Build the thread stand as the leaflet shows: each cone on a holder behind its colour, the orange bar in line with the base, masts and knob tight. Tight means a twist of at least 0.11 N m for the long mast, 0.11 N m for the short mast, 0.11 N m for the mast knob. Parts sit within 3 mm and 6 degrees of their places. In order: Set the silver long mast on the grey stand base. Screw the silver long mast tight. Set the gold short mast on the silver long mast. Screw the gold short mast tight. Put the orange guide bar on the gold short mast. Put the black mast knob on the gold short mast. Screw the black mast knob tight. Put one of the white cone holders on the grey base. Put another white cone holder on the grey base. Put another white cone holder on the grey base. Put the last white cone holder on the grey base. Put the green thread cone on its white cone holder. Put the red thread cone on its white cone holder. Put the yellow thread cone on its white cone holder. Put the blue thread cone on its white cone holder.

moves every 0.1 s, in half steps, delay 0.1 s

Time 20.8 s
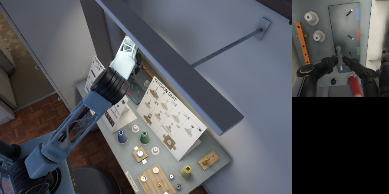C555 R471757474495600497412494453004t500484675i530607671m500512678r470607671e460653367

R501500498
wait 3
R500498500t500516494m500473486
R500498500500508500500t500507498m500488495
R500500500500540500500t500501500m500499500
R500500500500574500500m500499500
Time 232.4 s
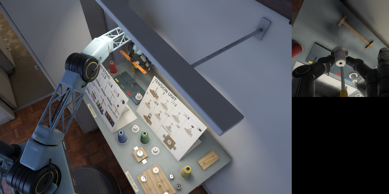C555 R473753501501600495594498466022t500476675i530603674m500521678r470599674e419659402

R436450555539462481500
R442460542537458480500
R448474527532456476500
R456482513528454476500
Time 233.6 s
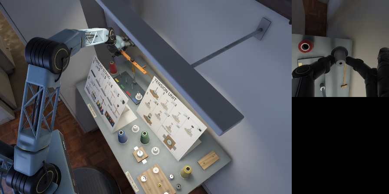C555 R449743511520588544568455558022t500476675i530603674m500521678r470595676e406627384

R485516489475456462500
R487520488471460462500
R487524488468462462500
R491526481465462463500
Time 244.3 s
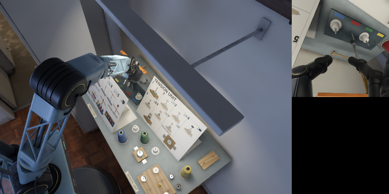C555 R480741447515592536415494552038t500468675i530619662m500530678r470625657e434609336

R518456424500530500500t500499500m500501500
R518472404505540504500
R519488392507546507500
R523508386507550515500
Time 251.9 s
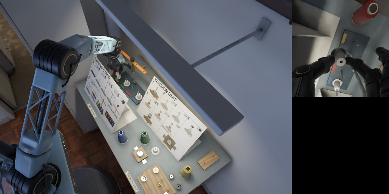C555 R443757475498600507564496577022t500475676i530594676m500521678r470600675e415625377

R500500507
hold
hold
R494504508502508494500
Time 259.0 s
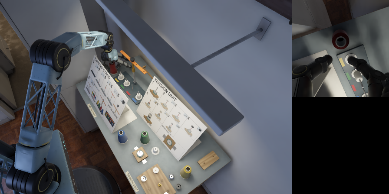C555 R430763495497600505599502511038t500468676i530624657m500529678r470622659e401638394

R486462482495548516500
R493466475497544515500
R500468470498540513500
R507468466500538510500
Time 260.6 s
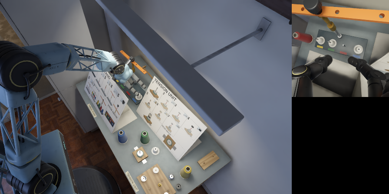C555 R464738444511591541574520436038t500468676i530624657m500529678r470622659e403602347

R577496398504502488500
R573502400501502491500m500501500e512488459
R571508398499502492500e512492467
R571514398499500492500e520496465
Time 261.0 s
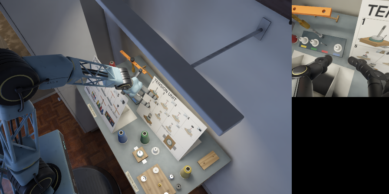C555 R482737421519588543575516435038t500468676i530624657m500530678r470622659e407597333

R567522391497500490500e527498463
R559528387494500488500t500499500e523498465
R544528396491498486500e518496469
R532530402489498485500e510498475
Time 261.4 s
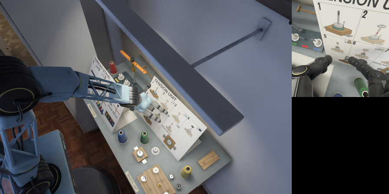C555 R494743398526588541576507436039t500468676i530624657m500530678r470622659e412597325

R524528409491498486500e504498481
R519526420492498487500e502498487
R516522427491496489500e505498489
R513524431491496491500e509500487
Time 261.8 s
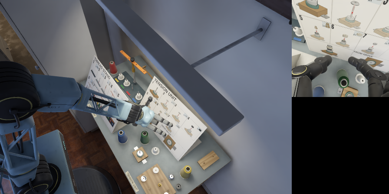C555 R498747382533587537578497437040t500467676i530624657m500530678r470622659e413596321

R514524429493496493500e513502485
R514524429e516504485
R514524429497496498500
R515528425498494499500
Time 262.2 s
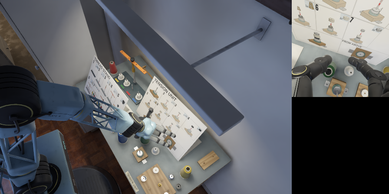C555 R502752367536587534579492439040t500467676i530624657m500530678r470622659e416597318

R514536419502492501500
R510548425503494502500
R504556444503496502500
R500554466502496501500
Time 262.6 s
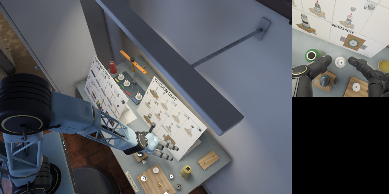C555 R504762351533587537582493443040t500467676i530624657m500530678r470622659e427600314

R499546482
R499530492
hold
hold
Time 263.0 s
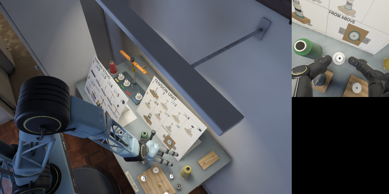C555 R504769348533586538583493444040t500467676i530624657m500530678r470622659e433604316

hold
R500500500
R500504500
R502518501
R502536504499500502500
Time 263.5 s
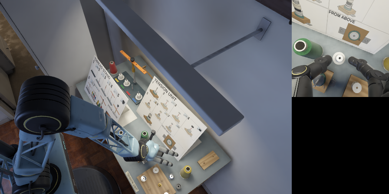C555 R504769348533586538583493444040t500467676i530624657m500530678r470622659e435605317

R504550505
R505552504t500501500m500499500
R504540501
R503526502t500503500m500498500r500503498
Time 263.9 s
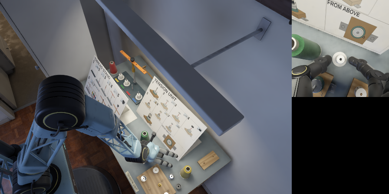C555 R505778349532587538583494444040t500467676i530624657m500530678r470622659e442610322

R502514501t500504499i500499501m500495499r500502498
R502510501t500502500i500501500m500499500r500502498
hold
hold
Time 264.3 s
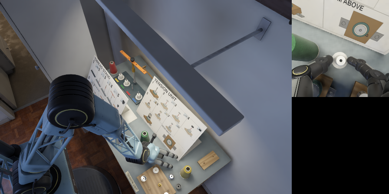C555 R505782349532587538583494444033t500470676i530625657m500527678r470624658e446613325

Rm500499500
Rt500504500m500496500
Rt500505500m500492500
Rt500506500m500495500
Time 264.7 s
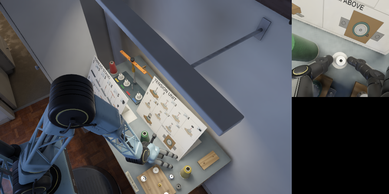C555 R505783349532587538583494444033t500471676i530623658m500527678r470624657e446613325

Rt500505500m500495500
Rt500502499m500496499
Rt500506497i500499501m500489496r500496504
Rt500510496i500495504m500483493r500493506
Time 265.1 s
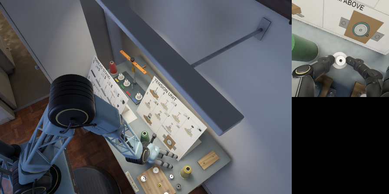C555 R505783349532587538583494444025t500474676i530623659m500522679r470624657e446613325

Rt500511496i500491507m500482493r500493506
Rt500511496i500491507r500492506
Ri500492506r500492506
Ri500492505r500492506
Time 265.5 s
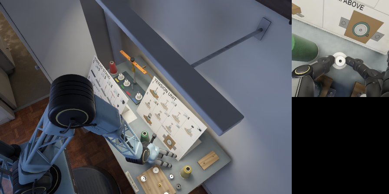C555 R505783349532587538583494444022t500475675i530614666m500521677r470616664e446613325

Ri500492505r500492505
Ri500492505r500492505
R500488500i500492505r500494504
R501468498r500493504
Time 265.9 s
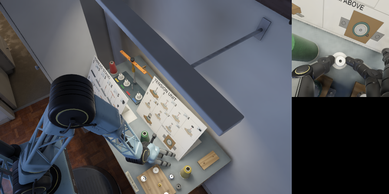C555 R505782349532587538583494444022t500475675i530604672m500521677r470605671e445612324

R502446501
R504428505498502499500r500498501
R505422521497504498500r500498501
R503424540497506498500
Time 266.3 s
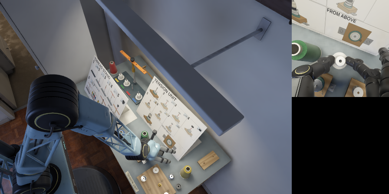C555 R506770350533587537582493443022t500475675i530600675m500521677r470601674e437606319

R497432562497506498500
R489438583497508498500
R485450585497506498500
R486466567498504499500
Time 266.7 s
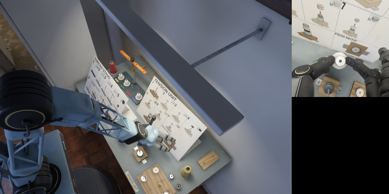C555 R504756364537587533579490439022t500475675i530600675m500521677r470600675e423599317

R489478549
R490478545502502501500e477494518
R488478548502504501500e475494524
R490480545502504501500e472496529
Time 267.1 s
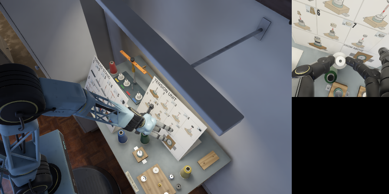C555 R502751376537587532577490437022t500475675i530600675m500521677r470599675e416597322

R490480545503502502500e472498532
R489480542e474498528
R489480542502502504500e476498522
R489482542502502504500e480500518
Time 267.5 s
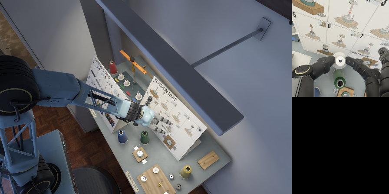C555 R500747384536587533577492437022t500475675i530600675m500521677r470599675e411597326

R485480551502502504500e480500518
R476470571505502506500e477498518
R465464589506502509500e478498516
R450468600506500509500e479498515
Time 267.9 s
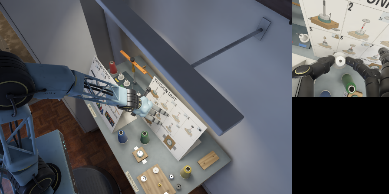C555 R494741400532588535576498435022t500475675i530600675m500521677r470599675e406596331

R440474603504498508500e476500520
R430480603503496510500e472504529
R423486600501494513500
R421490596498492516500
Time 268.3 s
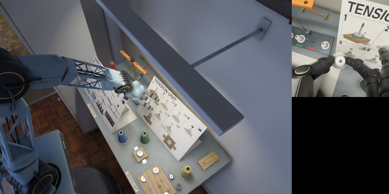C555 R480737421525590536577504437022t500475675i530600675m500521677r470599675e400597337

R422494594495490521500
R429502587494488523500
R441508578494484523500
R454516563496480519500
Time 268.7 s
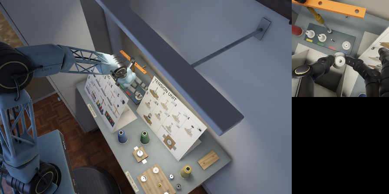C555 R466737437511594534580512442022t500475675i530600675m500521677r470599675e399599344

R467524553498478516500
R481532543502474511500
R490538537505472506500
R500538527509474501500
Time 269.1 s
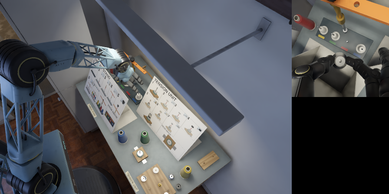C555 R459742449496594533588519456022t500475675i530600675m500521677r470599675e405605353

R504532518510478497500
R506516509507488497500
hold
R501500498
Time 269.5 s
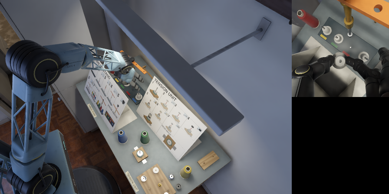C555 R460747452493593536593520468022t500475675i530600675m500521677r470599675e412609356

R501500498502500501500
hold
hold
R505516504504492501500
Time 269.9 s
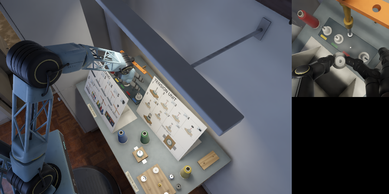C555 R460747452492593537593520469022t500475675i530600675m500521677r470599675e413609355

R511530508507484500500
R517536510511480495500
R515532511515478489500
R516526509515476479500
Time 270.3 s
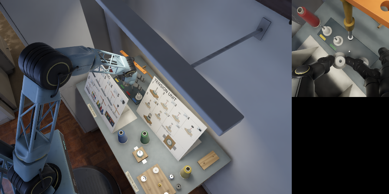C555 R462754455490590542597519483022t500475675i530600675m500521677r470599675e422612355

R522522511514476473500
R517520515511478471500
R517520515508480471500
R512518511505486479500
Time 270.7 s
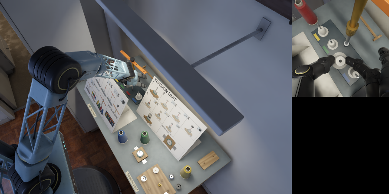C555 R466758458500587549600500501022t500475675i530600675m500521677r470599675e428614354

R508516506504492488500
R503508502502496494500
hold
R498500499
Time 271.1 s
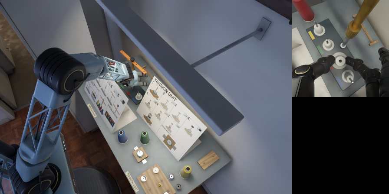C555 R468760459503587550600494505022t500475675i530600675m500521677r470599675e430616354

hold
hold
R498502499
R498506499500498500500
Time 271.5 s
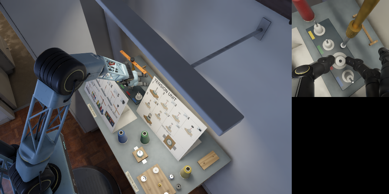C555 R468761458503587550600494505022t500475675i530600675m500521677r470599675e430615354

R500510500
R500510500500498500500
R500510500500496500500
R501510498
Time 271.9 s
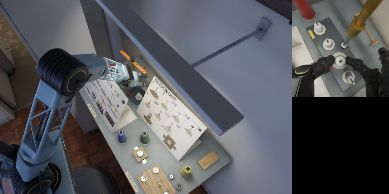C555 R467763458502587550600493507022t500475675i530600675m500521677r470599675e432617354

R501512498499496502500
R500512500
R500506500500498500500
hold
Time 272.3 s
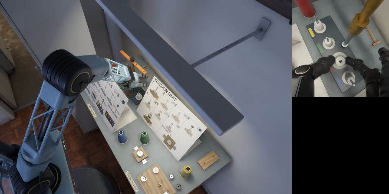C555 R468765458501587549599494509022t500475675i530600675m500521677r470599675e434618355

hold
R500500500
R500504500
R501516498500494500500
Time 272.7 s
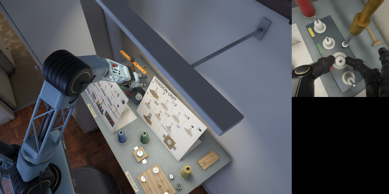C555 R468765458501587550599494509022t500475675i530600675m500521677r470599675e434618355

R501532498499490502500
R501542498500488503500
R500542500502488501500
R501540498500488500500
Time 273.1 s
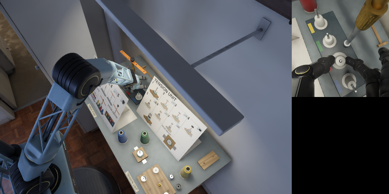C555 R468773458496587550598495517022t500475675i530600675m500521677r470599675e443624355

R500538500500490500500
R500530500
R501516498
R498508499
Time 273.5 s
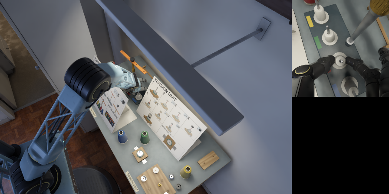C555 R468779458494587549598495521022t500475675i530600675m500521677r470599675e447628356

R498506499
hold
hold
R500500500
hold
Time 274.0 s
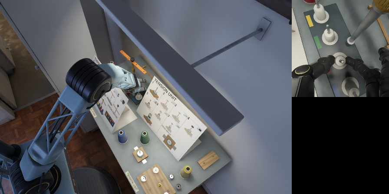C555 R468779458494587549598494521022t500475675i530600675m500521677r470599675e448629356

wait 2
Rt500510497m500486495r500499500
Rt500504499m500494498
Rt500499500m500500501r500501500
Rm500501500r500501500
Rt500499500
Rt500499500m500500499
Rt500498500m500502500
Rt500494500i500506497m500506500r500506497
Rt500494500i500514491m500507500r500513492
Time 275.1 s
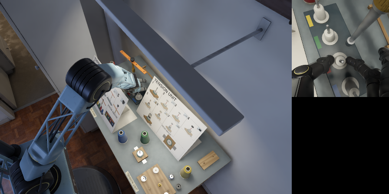C555 R468779458494587549598495521028t500473676i530600675m500524678r470600675e448629356

Rt500496500m500505500r500513491
Rt500499500i500510493r500510493
Ri500512491r500512491
Ri500511491r500512491
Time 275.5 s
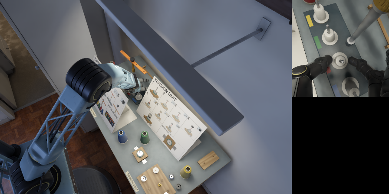C555 R468779458494587549598495521038t500468676i530616664m500529678r470616664e448629356

hold
Ri500504496r500504496
Rr500503497
R500494497500498500500
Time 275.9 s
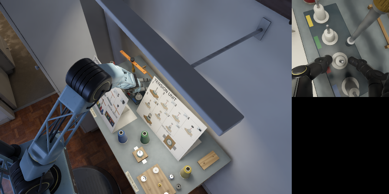C555 R468779459494587549598495521038t500468676i530624658m500529678r470622660e448629356

R502486494498496499500r500505496
R503482490497494498500
R501484488495490496500r500503497
R500480483495484494500
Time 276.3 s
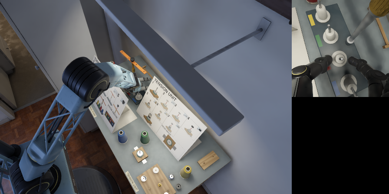C555 R468777457494588548597494525038t500468676i530624657m500530678r470625657e446627355

R502474477493480493500
R503462465490472490500
R506454457487464488500
R509446450487456488500
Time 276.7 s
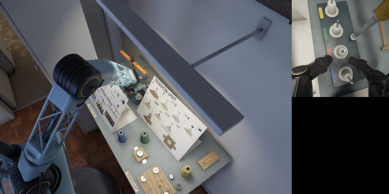C555 R469771451492591542590489542038t500468676i530624657m500530678r470625656e441622354

R511444444486452485500t500499500
R515444439486448485500
R515446439488446486500t500498500m500502500
R518450444491450489500
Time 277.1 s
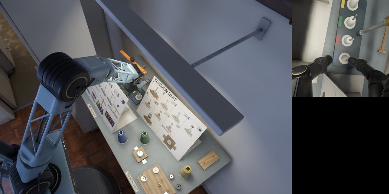C555 R471759439489595530568485571039t500468676i530624657m500530678r470625656e434615348

R519456447493456490500
R518462449494458488500t500498500m500502500
R522466446495458486500
R526470440499456484500t500497500m500503500
